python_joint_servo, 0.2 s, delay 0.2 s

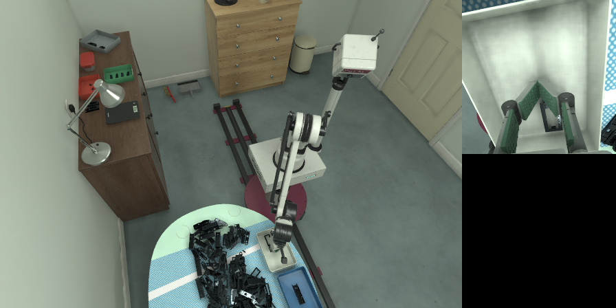R joints 31 33 153 0 90 -31, 483 -273 716, 0 0 -100, -1 -100 0, 0. Torso joints 181. Base. Camera 831 -622 2151, -56 18 -81, 31 95 0
arm.servo_j([0.542, 0.569, 2.668, -0.001, 1.571, -0.534])
arm.gripper.move(0.000)
torso.move(0.181)
base.move(0.000, 0.000, 0.000)

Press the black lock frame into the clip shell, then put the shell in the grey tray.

arm.servo_j([0.570, 0.509, 2.649, -0.001, 1.571, -0.562])
arm.gripper.move(0.039)
